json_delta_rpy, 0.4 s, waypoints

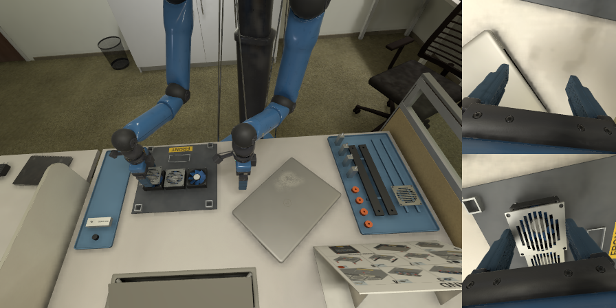R 554 -226 828, 0 1 -100, -93 -38 0, 79. L 451 127 846, 8 -3 -100, -92 -38 -7, 90. Base. Camera 837 273 1598, -51 -24 -83, -34 94 -6

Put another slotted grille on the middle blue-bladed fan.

{"right": {"position": {"x": 0.1, "y": -0.3, "z": 0.1}, "grip": 0.74}, "left": {"position": {"x": -34.5, "y": 138.2, "z": 7.6}, "rotation": {"roll": 2.7, "pitch": -2.5, "yaw": 0.2}}, "base": {"forward": 0.0, "left": -0.1, "turn_left": 0.0}}
